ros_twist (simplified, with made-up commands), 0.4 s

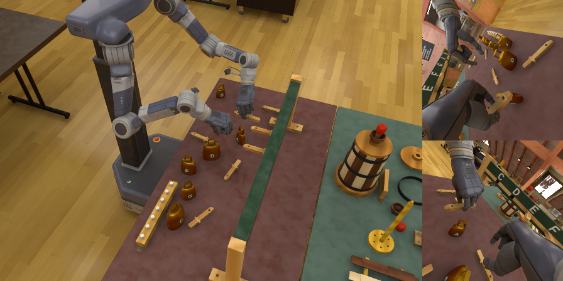R 503 -190 172, 15 7 -99, 91 39 16, 18, tips 15 24 125, 15 70 126, 6 44 74, -10 40 67, -22 39 60. L 551 -18 135, 30 -2 -95, 7 100 0, 5, tips 15 -34 124, 15 -64 125, 7 -44 67, -10 -41 60, -22 -40 55. Base. Camera 814 -1154 1256, -24 62 -75, 93 36 0

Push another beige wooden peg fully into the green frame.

right_twist: {linear: {x: -0.003, y: 0.037, z: 0.001}, angular: {x: 0.00, y: 0.00, z: 0.00}}
right_gripper: {position: 0.018}
right_thumb: {thumb_x: 0.000, thumb_y: 0.000, thumb_z: 0.000}
right_index: {index_x: 0.000, index_y: 0.000, index_z: 0.000}
right_middle: {middle_x: 0.000, middle_y: 0.000, middle_z: 0.000}
right_ring: {ring_x: 0.000, ring_y: 0.000, ring_z: 0.000}
right_little: {little_x: 0.000, little_y: 0.000, little_z: 0.000}
left_twist: {linear: {x: 0.106, y: -0.120, z: 0.176}, angular: {x: 0.00, y: 0.00, z: 0.16}}
left_gripper: {position: 0.000}
left_thumb: {thumb_x: 0.000, thumb_y: 0.000, thumb_z: 0.000}
left_index: {index_x: 0.000, index_y: 0.000, index_z: 0.000}
left_middle: {middle_x: 0.000, middle_y: 0.000, middle_z: 0.000}
left_ring: {ring_x: 0.000, ring_y: 0.000, ring_z: 0.000}
left_little: {little_x: 0.000, little_y: 0.000, little_z: 0.000}
cmd_vel: {linear: {x: 0.000, y: 0.000}, angular: {z: 0.000}}
